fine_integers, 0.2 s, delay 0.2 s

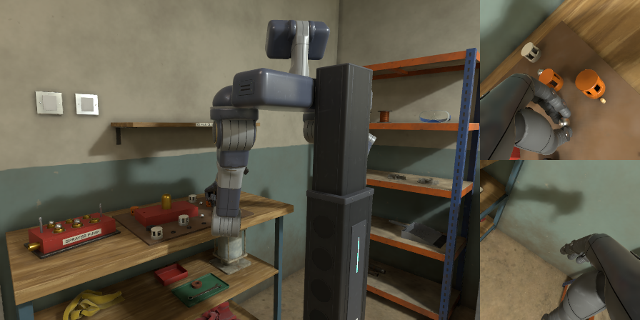R 231 -663 113, 0 0 -100, 100 0 0, 96, tips 15 -12 123, 21 106 124, 4 106 125, -13 107 122, -28 104 102. L 478 -37 25, 0 0 -100, -100 7 0, 9, tips 15 -35 124, 24 -60 126, 6 -59 125, -10 -40 62, -21 -40 55. Base. Camera -487 698 398, 74 -66 -13, -67 -74 0
23123,-66298,11337,-22190,-22195,12,9600,1493,-1202,12307,2112,10563,12425,394,10632,12533,-1255,10667,12163,-2815,10435,10223,47777,-3742,2520,-21366,22988,-13,915,1515,-3533,12419,2351,-5984,12592,607,-5912,12507,-968,-4046,6166,-2083,-3984,5548,0,0,0

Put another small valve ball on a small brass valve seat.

23114,-66280,11356,-22199,-22205,17,9600,1492,-1200,12307,2112,10562,12425,393,10631,12533,-1256,10666,12164,-2815,10434,10224,47856,2647,6598,-22014,22350,5,0,1514,-4224,12223,2351,-5484,12392,597,-5656,12414,-964,-4142,5883,-2091,-4081,5297,-8,12,0
